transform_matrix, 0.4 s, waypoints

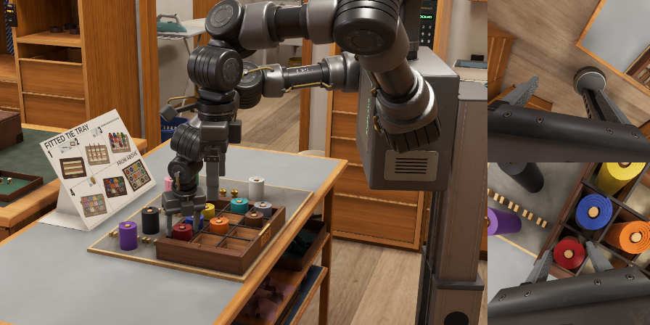R 603 -79 85, 10 -22 -97, -91 -41 0, 65. L 449 473 444, 0 0 -100, 0 -100 0, 110. Base. Camera 328 1629 894, 6 -94 -34, -100 -6 0
right matrix: 0.399 -0.911 0.100 0.603 -0.884 -0.412 -0.222 -0.079 0.244 0.001 -0.970 0.085; gripper: 0.065
left matrix: 1.000 0.000 0.000 0.449 0.000 -1.000 -0.001 0.473 0.000 0.001 -1.000 0.444; gripper: 0.110
base: 0.000 0.000 0.000

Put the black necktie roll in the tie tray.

right matrix: 0.446 -0.888 0.113 0.615 -0.861 -0.460 -0.217 -0.093 0.245 0.000 -0.970 0.127; gripper: 0.072
left matrix: 1.000 0.000 0.000 0.449 0.000 -1.000 0.000 0.473 0.000 0.000 -1.000 0.444
